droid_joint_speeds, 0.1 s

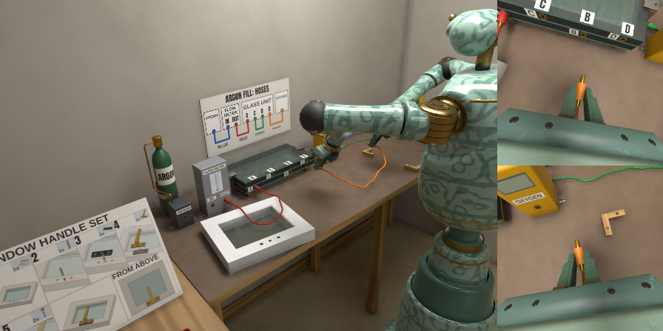R joints 100 32 -120 115 -151 75 -103, 490 -137 115, 50 0 -87, -1 -100 0, 14. L joints 103 46 -123 118 -150 68 -110, 494 213 121, 50 -1 -86, 0 -100 1, 14. Torso joints 402. Base. Camera -398 1150 749, 75 -50 -43, -59 -81 -9

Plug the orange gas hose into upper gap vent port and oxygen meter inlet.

[0.00, 0.00, 0.00, 0.00, 0.00, 0.00, 0.00, 1.00, 0.00, 0.00, 0.00, 0.00, 0.00, 0.00, 0.00, 1.00, 0.000, 0.094, 0.008, 0.01]
